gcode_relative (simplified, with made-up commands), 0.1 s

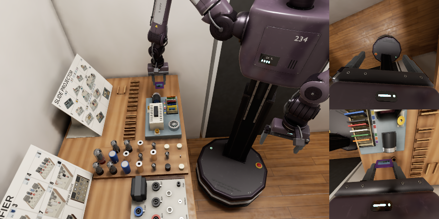R 85 -537 141, -1 0 -100, 47 -88 0, 49. L 305 97 197, 0 0 -100, 8 -100 0, 110. Base. Camera 866 -84 864, -60 -33 -73, -44 90 -4

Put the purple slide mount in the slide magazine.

T1 G91 G1 X4.9 Y22.0 Z0.4 A0.0 B0.0 C0.0 S37.7
